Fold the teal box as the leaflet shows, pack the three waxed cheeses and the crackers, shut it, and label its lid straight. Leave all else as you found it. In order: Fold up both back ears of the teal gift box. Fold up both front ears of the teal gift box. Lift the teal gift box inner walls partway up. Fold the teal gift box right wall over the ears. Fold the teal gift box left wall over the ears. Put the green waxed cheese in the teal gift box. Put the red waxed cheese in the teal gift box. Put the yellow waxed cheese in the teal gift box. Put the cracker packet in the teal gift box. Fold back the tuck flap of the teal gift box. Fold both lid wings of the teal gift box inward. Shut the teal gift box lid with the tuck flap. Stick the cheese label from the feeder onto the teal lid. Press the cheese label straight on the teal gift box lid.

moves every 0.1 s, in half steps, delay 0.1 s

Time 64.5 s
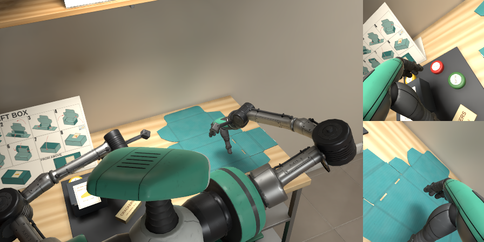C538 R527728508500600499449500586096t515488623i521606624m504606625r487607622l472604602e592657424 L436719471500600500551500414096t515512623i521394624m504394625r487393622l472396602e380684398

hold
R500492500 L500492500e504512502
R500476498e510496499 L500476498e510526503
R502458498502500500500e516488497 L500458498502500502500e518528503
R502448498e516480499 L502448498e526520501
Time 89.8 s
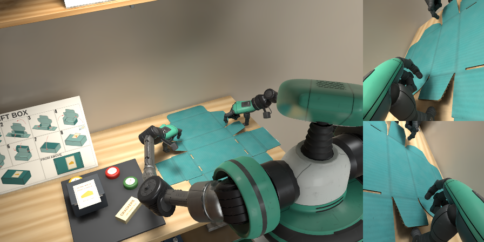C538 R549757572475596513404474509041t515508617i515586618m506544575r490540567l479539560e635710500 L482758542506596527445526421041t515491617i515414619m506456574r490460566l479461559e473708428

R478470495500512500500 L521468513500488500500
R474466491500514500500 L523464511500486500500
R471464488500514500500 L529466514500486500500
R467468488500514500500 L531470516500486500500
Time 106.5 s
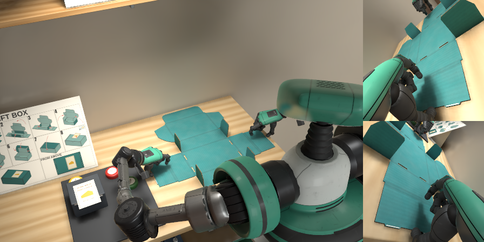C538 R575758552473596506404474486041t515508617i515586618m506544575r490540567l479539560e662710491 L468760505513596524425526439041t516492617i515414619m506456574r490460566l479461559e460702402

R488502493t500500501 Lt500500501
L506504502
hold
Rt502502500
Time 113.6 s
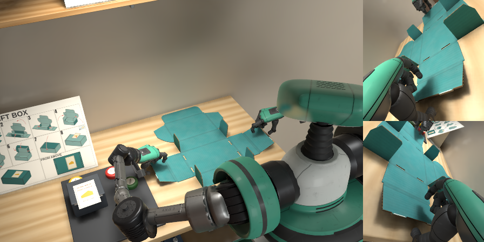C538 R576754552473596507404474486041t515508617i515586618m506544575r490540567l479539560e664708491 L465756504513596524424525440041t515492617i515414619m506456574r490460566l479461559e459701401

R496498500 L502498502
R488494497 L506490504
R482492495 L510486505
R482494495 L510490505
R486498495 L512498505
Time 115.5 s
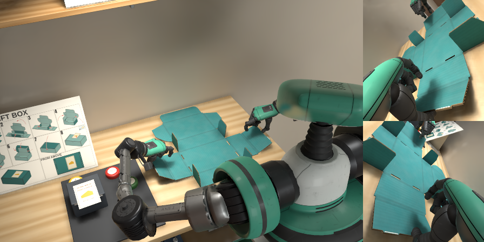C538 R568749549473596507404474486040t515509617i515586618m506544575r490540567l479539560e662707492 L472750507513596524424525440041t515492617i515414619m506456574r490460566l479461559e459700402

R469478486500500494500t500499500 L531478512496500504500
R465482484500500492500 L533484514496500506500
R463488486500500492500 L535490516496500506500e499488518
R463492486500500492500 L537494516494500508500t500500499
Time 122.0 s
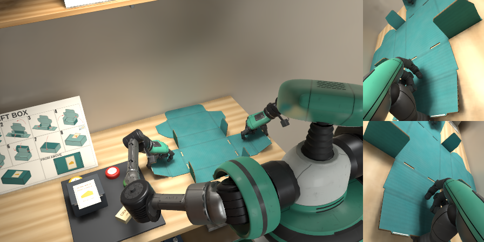C538 R568759548499599511400500492044t514506618i515586618m506544575r490540567l479539560e657706495 L469760513493599508418499443043t514494617i515414619m506456574r490460566l479461559e463700416

Lt502497500
R494502498
R494500498t502503500 L506500502500500500500t502497500
R494498496500500498500t503503500 L508496500498500502500t502496500
R496498496500498498500 L512496493498498502500
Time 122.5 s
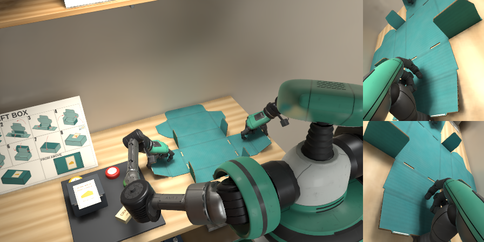C538 R568759548500599511400500492042t514508617i515586618m506544575r490540567l479539560e657706496 L469760513493599508418499443042t515493617i515414619m506456574r490460566l479461559e463700416

R500500494500496498500 L517500485
R502502492498496500500 L519504479500496500500
R502502492500496500500 L519504479500494500500
R504502492500496500500 L521504479500494498500
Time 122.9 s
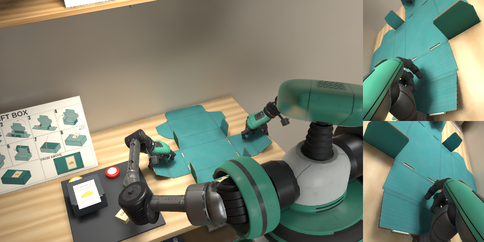C538 R568758547501599511401502490041t515509617i515586618m506544575r490540567l479539560e657705496 L470759510492599507418498442041t514491617i515414619m506456574r490460566l479461559e461699413

R504502492500494500500 L521504481500494498500
R504502492t502502499 L521502481t503499500
R504504492498496500500 L521504479500496500500e491492477
R504504492498496500500 L521504479500494498500e491490477
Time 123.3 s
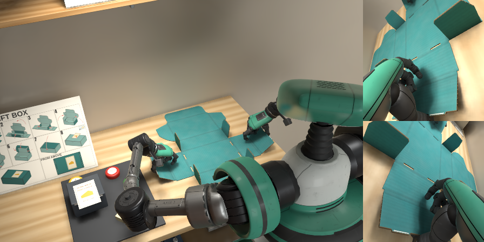C538 R570758546500599511401502487041t515509617i515586618m506544575r490540567l479539560e659705495 L473759507492599507421498439041t514491617i515414619m506456574r490460566l479461559e460699408

R504504492500496500500t502501500 L519504481
R500502494500496500500 L515504487498496498500t503499499
hold
Rt502501500
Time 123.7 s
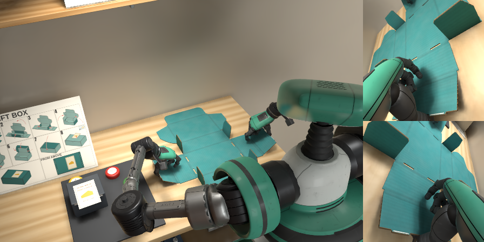C538 R571758545500599511401502484041t515509617i515586618m506544575r490540567l479539560e659705495 L476759503492599507422498437041t515492617i515414619m506456574r490460566l479461559e458697404

hold
R496504496500500498500t502501500 L506502500500500502500
R492502496503500488500 L510502503491500510500
R486500493503500476500t502501500 L514500505485500519500
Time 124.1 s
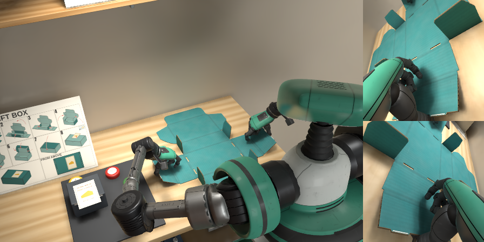C538 R571758545501599511401503483041t515509617i515586618m506544575r490540567l479539560e659705495 L476759503491599506423497437041t515492617i515414619m506456574r490460566l479461559e458697404

R482496493504502472500 L516498507483500523500t502498501
R482496493504502472500t501501500 L518496507483500521500
R480496491504500470500 L522496509481500523500
R477496489504500468500 L525496511479498525500
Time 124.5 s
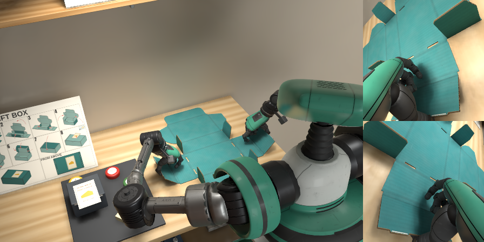C538 R570757545518597514403520484042t516508617i515586618m506544575r490540567l479539560e654703499 L477758503478597496424480438043t516493618i515414619m506456574r490460566l479461559e459695410

R473496488504500472500 L529496514481498521500
R471496488503500478500 L531498514485500517500
R469500486 L531502512t501495499
R471504486500500498500t501502500 L529504512500500500500t500496499
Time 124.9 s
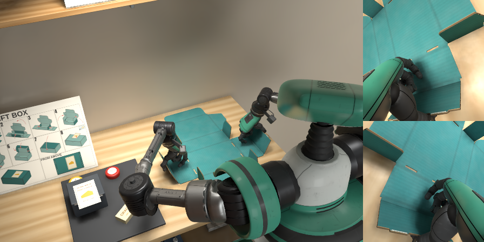C538 R566755543536592517409538485042t515507617i515586618m506544575r490540567l479539560e644702503 L481756505464592483429461442043t516493618i515414619m506456574r490460566l479461559e462694419

R473506486500500506500 L527506512504498494500
R475504489499500512500 L525504511509500490500
R476502491497500516500t500501500 L524502509511500489500t499500500
R476500491497500516500 L524500509511500489500
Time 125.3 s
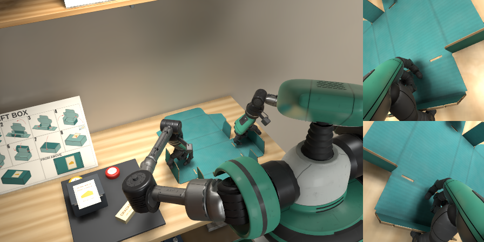C538 R560755540534593517408536485041t516508617i515586618m506544575r490540567l479539560e641703503 L487757507465593485428464441039t516490617i515414619m506456574r490460566l479461559e463696421

R475500489497500514500 L525500511509500488500
R473502488499500510500 L527500512507500490500t500499500
R480502491500500506500 L520500509t500499500
hold
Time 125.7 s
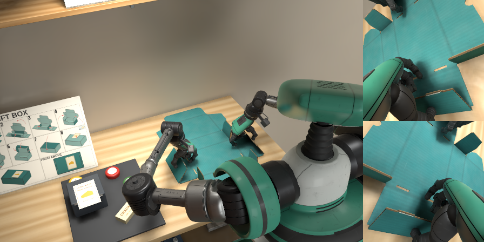C538 R555755538525596515405527484042t516508618i515586618m506544575r490540567l479539560e641705502 L492757510473596491426473439041t515491617i515414619m506456574r490460566l479461559e463697420

Lt500499500
Rt500501499
R502498500500500502500 L498498500502500498500
R512486501497502514500 L490486495509502488500t499499499
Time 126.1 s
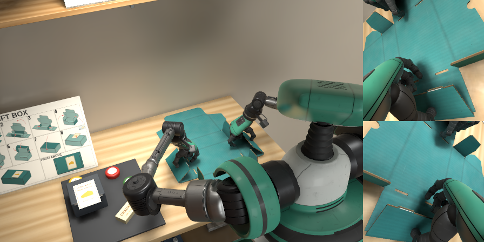C538 R554755537524596515405526484042t515508617i515586618m506544575r490540567l479539560e641705502 L493757510473596492425474439041t515492618i515414619m506456574r490460566l479461559e464698421

R524474499497504526500t500501500 L480474491515504479500
R532462504496504536500t500501500e571494480 L473464486522504473500
R532458508494502538500 L471456486524502471500
R531454518494500540500t500501500 L467452490524500469500
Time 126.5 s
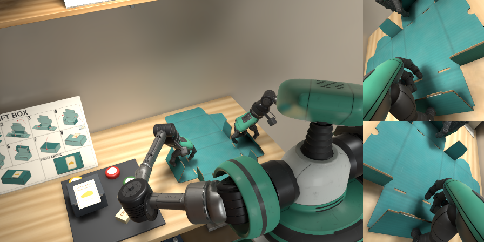C538 R557751538509599512402511486041t515508617i515586618m506544575r490540567l479539560e650705499 L490753509485599501422489439041t514491617i515414619m506456574r490460566l479461559e461697413

R529458524496500536500 L460454496522500471500t501500500e487492455
R533472526497500524500 L458472494515500481500e490492469
R537488520 L459488490e493492480
R531484514t500499500 L469486488
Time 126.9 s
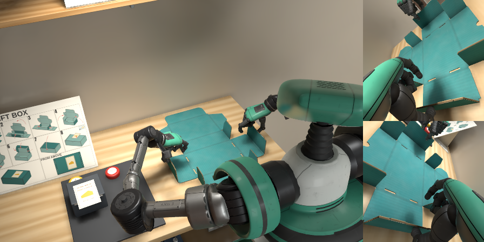C538 R563743542485599509402487486041t515509617i515586618m506544575r490540567l479539560e661704495 L483744508503599517422513439041t515491617i515414619m506456574r490460566l479461559e458696404

R520470507 L480470491
R492456494500494496500 L510456501496506504500
R469450484502490492500 L533452510494510506500
R471466486 L531466512496508504500
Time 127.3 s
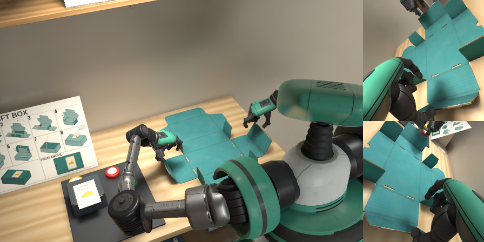C538 R566738543485599508402487485041t515508617i515586618m506544575r490540567l479539560e662702495 L480739506504599516421513440041t515491617i515414619m506456574r490460566l479461559e457694403

R486488495500496498500 L514488505
hold
hold
hold
